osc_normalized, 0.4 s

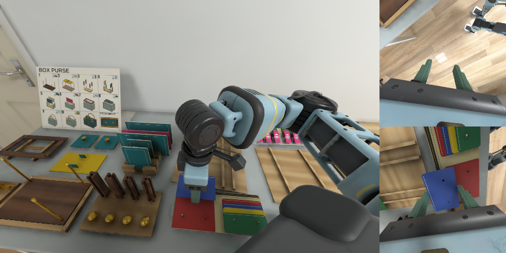R 379 -162 101, 0 -1 -100, -81 59 -1, 67. L 355 359 212, 0 0 -100, -98 -18 0, 52. Base. Camera 207 -43 466, 68 -39 -62, -50 -87 0

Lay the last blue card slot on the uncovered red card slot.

[-0.274, 0.181, -0.052, 0.000, 0.001, 0.021, -0.17, 0.000, 0.000, 0.000, 0.000, 0.000, 0.000, 0.06, 0.000, 0.000, 0.000]
